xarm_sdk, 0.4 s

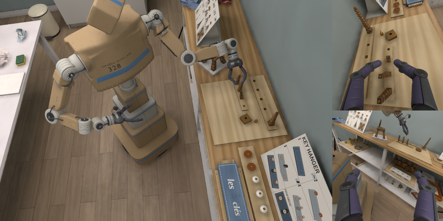R 269 -94 124, 11 94 -33, 98 -5 19, 126, tips 0 -74 146, 0 74 147. L 516 530 140, 69 -23 -69, -48 -85 -20, 28, tips 0 23 146, 0 -22 146. Base. Camera 1046 -290 1381, -45 24 -86, 60 80 -9
right.set_servo_cartesian([269.1, -94.4, 124.3, 150.1, -67.7, 115.1])
right.set_gripper_position(850)
right.move_thumb(0.0, -74.4, 146.1)
right.move_index(0.0, 73.7, 146.7)
left.set_servo_cartesian([516.1, 530.4, 140.1, -163.7, -44.4, -40.8])
left.set_gripper_position(188)
left.move_thumb(0.0, 22.5, 146.3)
left.move_index(0.0, -22.0, 146.3)
base.move(0.0, 0.0, 0.0)

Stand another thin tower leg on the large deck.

right.set_servo_cartesian([269.4, -94.3, 124.2, 149.9, -67.7, 115.3])
left.set_servo_cartesian([543.6, 527.2, 78.3, -163.8, -44.3, -40.2])
left.set_gripper_position(189)
left.move_index(0.0, -22.1, 146.3)
